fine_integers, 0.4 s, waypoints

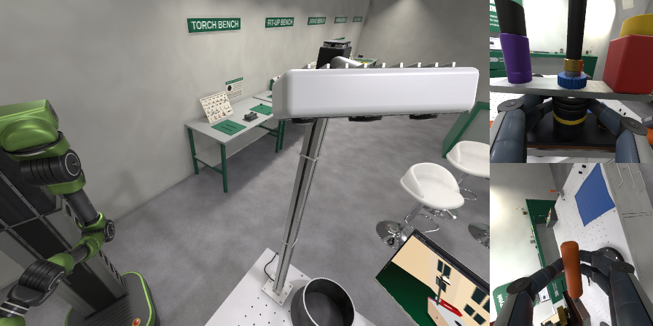R 531 -113 1172, 84 -13 -52, -52 5 -85, 16, tips 0 -16 144, 12 16 146, -12 17 146. L 558 22 1218, 98 -14 -15, -14 -99 2, 39, tips 0 27 144, 12 -29 147, -12 -28 146. Base. Camera 911 425 1866, -65 48 -59, 58 81 1
53054,-11291,117235,-15219,17269,-9844,1557,0,-1598,14439,1151,1644,14558,-1152,1694,14594,55757,2196,121803,23040,-1453,19724,3869,0,2718,14392,1152,-2911,14654,-1151,-2813,14636,0,0,0

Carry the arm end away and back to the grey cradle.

52908,-11208,117329,-15202,17257,-9851,92,0,1374,12817,1151,-779,13454,-1152,-926,13389,55543,2301,122180,23018,-1436,19714,2425,0,-347,13044,1151,-295,13781,-1152,-103,13719,-9454,7876,908
